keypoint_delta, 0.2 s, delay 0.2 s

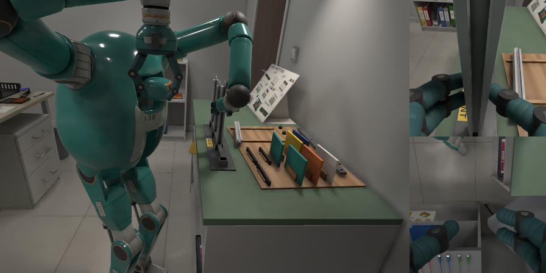R -104 147 580, 0 100 0, 99 0 11, 39, tips 0 -29 146, 12 28 147, -12 28 147. L 90 297 952, -11 48 87, 99 2 11, 17, tips 0 16 144, 12 -17 146, -12 -17 146. Base. Camera 482, 3 40 92, 100 -6 0

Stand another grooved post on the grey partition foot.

R500500500t500500500i500500500m500500500 L500509500486500499515501502t500471485i500526488m500525489 B500500500
